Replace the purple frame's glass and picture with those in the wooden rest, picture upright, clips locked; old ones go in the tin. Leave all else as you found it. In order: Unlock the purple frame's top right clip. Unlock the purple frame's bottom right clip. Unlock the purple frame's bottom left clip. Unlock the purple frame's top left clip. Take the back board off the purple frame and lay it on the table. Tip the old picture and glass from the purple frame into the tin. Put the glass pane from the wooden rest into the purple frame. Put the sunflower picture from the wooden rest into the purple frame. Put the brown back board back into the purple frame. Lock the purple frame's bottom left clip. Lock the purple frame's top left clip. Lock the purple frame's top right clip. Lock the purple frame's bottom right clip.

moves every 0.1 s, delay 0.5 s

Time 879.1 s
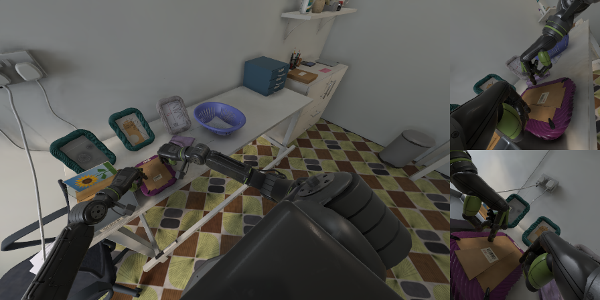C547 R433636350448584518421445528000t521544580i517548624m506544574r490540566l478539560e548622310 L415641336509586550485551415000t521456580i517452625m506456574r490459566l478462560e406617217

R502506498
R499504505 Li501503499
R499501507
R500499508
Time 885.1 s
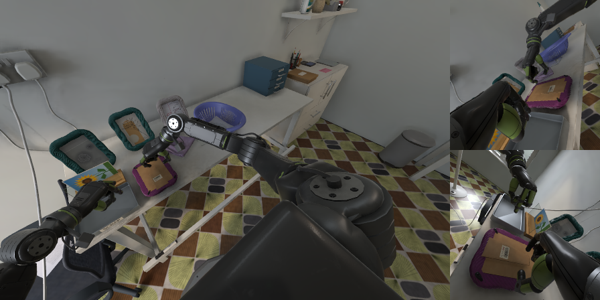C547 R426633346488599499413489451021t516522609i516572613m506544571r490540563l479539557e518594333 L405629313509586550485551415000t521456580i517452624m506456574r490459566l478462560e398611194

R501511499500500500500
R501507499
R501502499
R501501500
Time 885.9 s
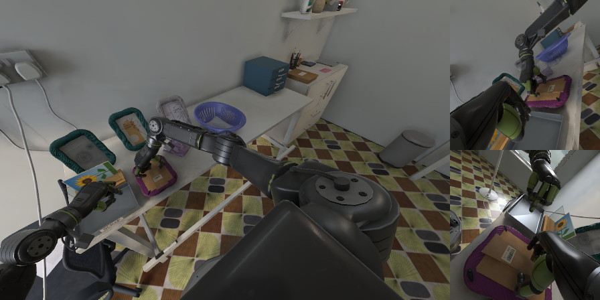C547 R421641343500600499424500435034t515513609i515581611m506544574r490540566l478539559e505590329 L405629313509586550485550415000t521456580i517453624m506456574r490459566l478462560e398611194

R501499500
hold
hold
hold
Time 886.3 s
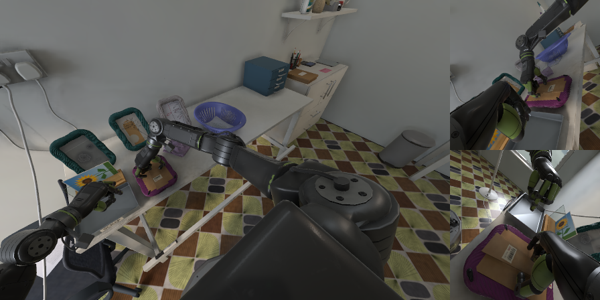C547 R421642343500600499424500435034t515513609i515581611m506544574r490540566l478539559e504591329 L405629313509586550485550415000t521456580i517453624m506456574r490459566l478462560e398611194

hold
hold
R503498500 L502499500
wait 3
R501500499 L501499500
R501502499
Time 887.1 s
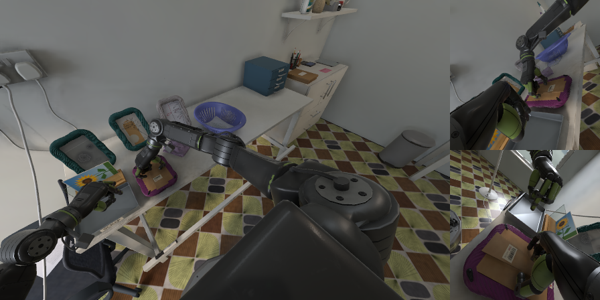C547 R422642343500600500424500435034t515513609i515581611m506544574r490540566l478539559e505591329 L405629313509586550485550415000t521456580i517453624m506456574r490459566l478462560e398611194

R501503499
R501504500
R502505500
R502506500t500500501
R502505500500500499500i500500501
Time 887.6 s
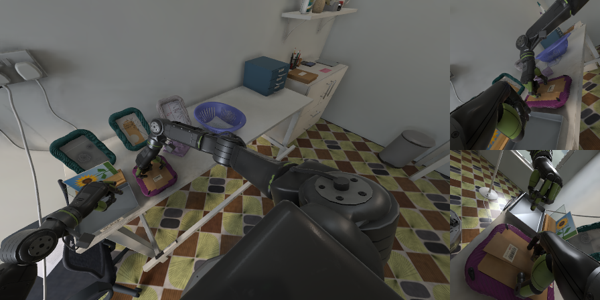C547 R422642344500600500424500435034t515513609i515580610m506544574r490540566l478539559e505591329 L405629313509586550485550415000t521456580i517453624m506456574r490459566l478462560e398611195

hold
hold
Rt499500501
hold
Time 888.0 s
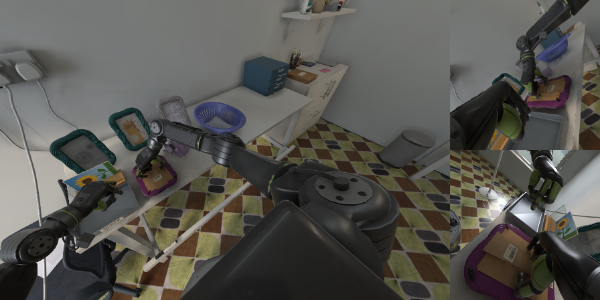C547 R421643344499600500424499435034t515513608i515580610m506544574r490540566l478539559e504591329 L405629314509586550485550415000t521456580i517453624m506456574r490459566l478462560e397611195

hold
Rt501506498i501495498
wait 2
Rt501504499i501495499
Rt500504500i500495500
Ri500495500
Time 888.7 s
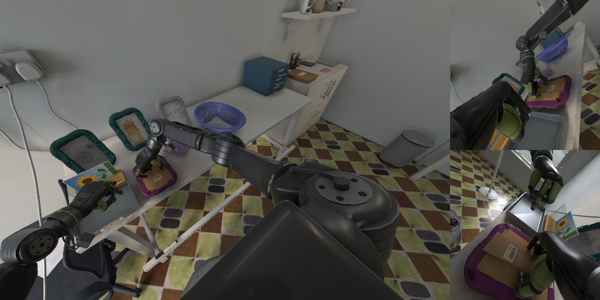C547 R421643344500600500424500435033t516514609i516580610m506544574r490540566l478539559e504591329 L405629314509586550485550415000t521456580i517453624m506456574r490459566l478462560e397611195

Rt500503500i500496501
Rt500498500i500496500
Ri500496500
Ri500500501
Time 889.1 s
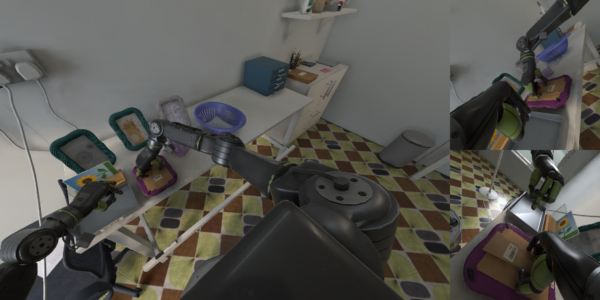C547 R421643344500600500424500435024t516520606i517573607m506544574r490540566l478539559e504591328 L405629314509586550485550415000t521456580i517453624m506456574r490459566l478462560e398611195

Rt500502500i500499500
Rt500504499i500498499m500500497r500500497l501500498
hold
Rt501504499i501496499m500500497r500500497l501500497
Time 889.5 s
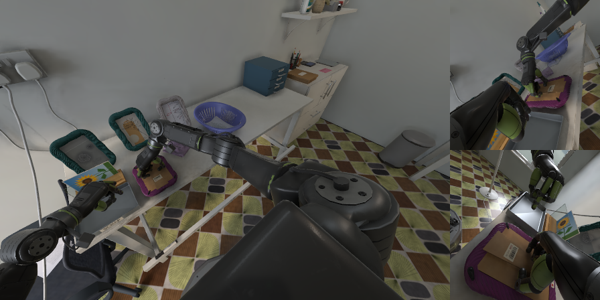C547 R421643344500600500424500435022t516520606i517569607m506544574r490540566l478539559e504591328 L405629314509586550485550415000t521456580i517453624m506456574r490459566l478462560e398611195

Rm500500497r500500497
R503501499m500500497l500500498 L503499501
R505502498m500500497r500501498l500501498 L508500504
R508501498 L513501507
R513501497 L518502510
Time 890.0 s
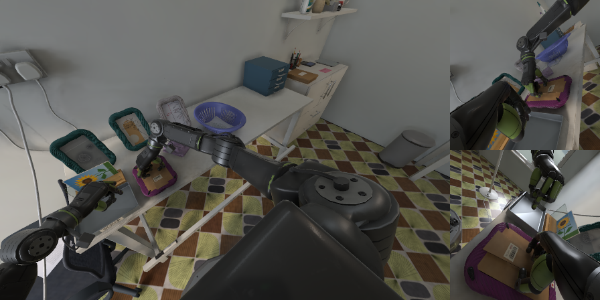C547 R421643344500600500424500435021t516521606i517570607m506544571r490540563l479539558e504591328 L405629313509586550485550415000t521456580i517453624m506456574r490459566l478462560e398611195

R516501496 L521502512
R518500496 L522502513
R518500496 L520502512
R518500497500501500500 L515502509
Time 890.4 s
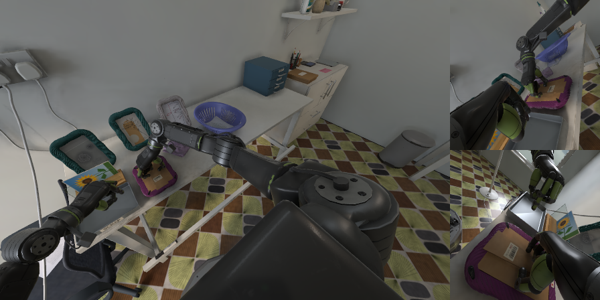C547 R422643343500600500424500435020t517522606i517570607m506544568r490541561l479540555e506592329 L407629315509586550485550415000t521456580i517453624m506456574r490459566l478462560e399612197

R517499496 L510501506
R516499496t499503499i501493499m500501498r500501498l500501499
R513499496 L502499500
R510499498t499505498i501492497m500500497r500501497l500501498
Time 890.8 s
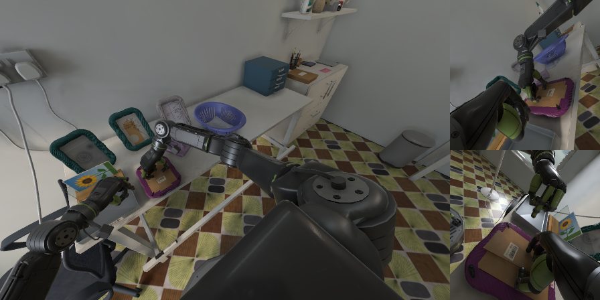C547 R428643342500600500424500435020t517522607i517570607m506544567r490541560l479540555e514595331 L415631320509586550485550415000t521456580i517453624m506456574r490459566l478462560e404617202

R506499498
R502499499i501493497m500501498r499501498l500501498
hold
hold
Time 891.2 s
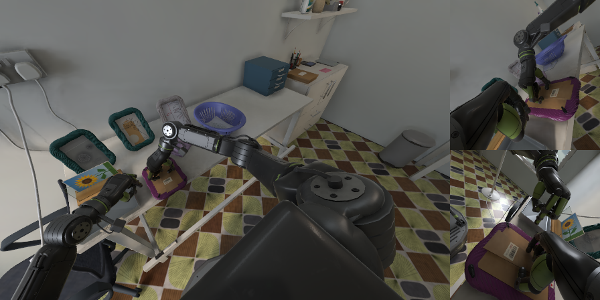C547 R435643340500600499424499436020t517522607i517570608m506544566r490541559l479541554e521598332 L419632322509586550485550415000t521456580i517453624m506456574r490459566l478462560e405618204

hold
hold
hold
hold
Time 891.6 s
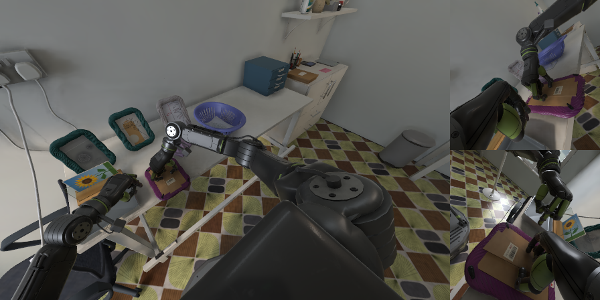C547 R436643340500600499424499435020t517522607i517570608m506545564r490542557l478542552e523598332 L419632322509586550485550415000t521456580i517453624m506456574r490459566l478462560e405618204

hold
hold
R500499499
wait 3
R500500499 L508500498
R500501499 L517503495
R501502499 L530506492
L540509490
R501503499 L545511490
L541511490
L525510494
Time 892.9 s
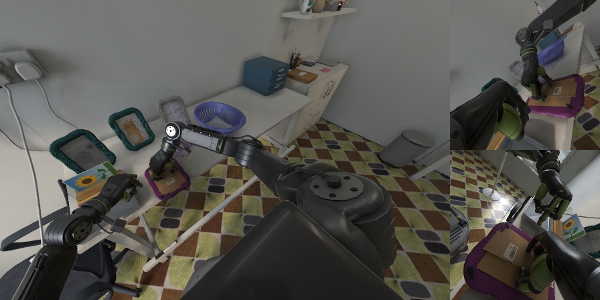C547 R436643340500600499424499435021t517522607i517570608m506545563r490543557l478542551e522598332 L421632322509586550485550415000t521456580i517453624m506456574r490459566l478462560e407619203

L508509498
L497506500
L493502501
L492499501
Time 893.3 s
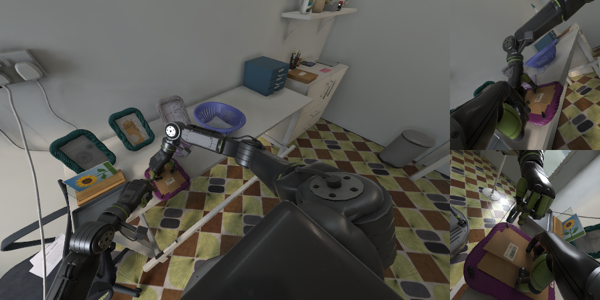C547 R436643340500600499424499435021t517522607i517570607m506545563r490543557l478542551e522598332 L437636318509586550485550415000t521456580i517453624m506456574r490459566l478462560e419627201

L493499500
L493499499i500499500
L493498499
L495493500
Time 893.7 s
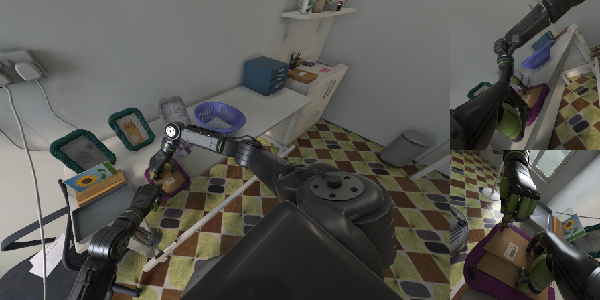C547 R436643340500600499424499435021t517522607i517570607m506545563r490543557l478542551e522598332 L440640317508586550485550415000t521456580i517453624m506456574r490459566l478462560e420628200

L494489502
L479488506
L461490511i500498501
L456494518
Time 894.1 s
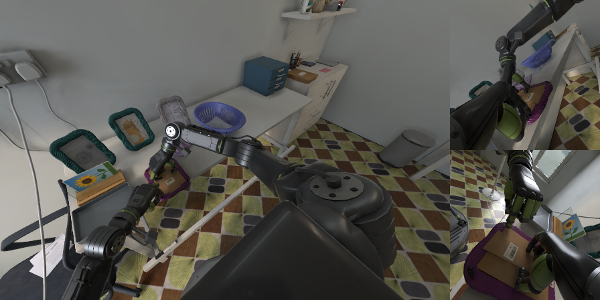C547 R436643340500600499424499435021t517522607i517570607m506545563r490543557l478542551e522598332 L437640318509586550485550415000t521456580i517453624m506456574r490459566l478462560e417626200

L463497525
R501502499 L474500536
L485502544
L492504549
